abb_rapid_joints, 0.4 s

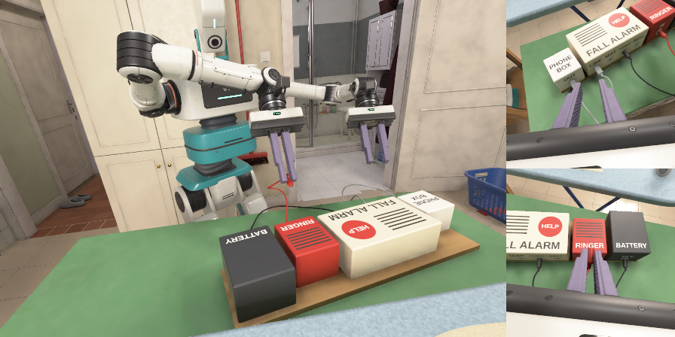R joints 111 18 -108 105 -109 90 114, 539 -113 184, 55 -30 -78, -47 -88 1, 12. L joints 65 57 -61 101 -97 56 -7, 590 192 154, 50 -49 -72, -71 -71 0, 32. Torso joints 315. Base. Camera 909 -471 410, -76 54 -36, 61 79 -9
T_ROB_R: MoveAbsJ [110.9,18.0,-108.3,104.6,-109.4,89.9,114.5], vmax, fine, tool0;
T_ROB_R: g_MoveTo 11.5;
T_ROB_L: MoveAbsJ [65.4,57.0,-61.2,100.8,-97.1,55.9,-6.7], vmax, fine, tool0;
T_ROB_L: g_MoveTo 32.0;
Set_torso [314.6];
Set_base [0.0,0.0,0.0];

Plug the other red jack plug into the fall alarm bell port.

T_ROB_R: MoveAbsJ [102.6,7.6,-111.6,98.1,-116.4,85.5,118.2], vmax, fine, tool0;
T_ROB_R: g_MoveTo 0.0;
T_ROB_L: MoveAbsJ [65.5,57.1,-61.2,100.8,-97.0,55.9,-6.8], vmax, fine, tool0;
Set_torso [313.7];
